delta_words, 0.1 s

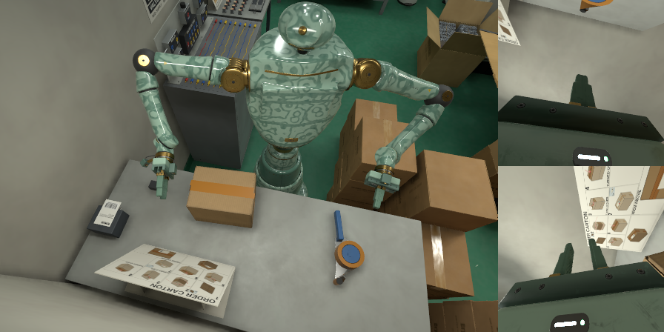R -326 834 350, 4 14 -99, -1 99 14, 30. L 461 908 333, -37 15 -92, 93 0 -37, 0. Base. Camera 1148, -2 87 49, 100 2 0

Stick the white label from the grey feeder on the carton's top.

R left 1 L left 1 open 1 B499456463
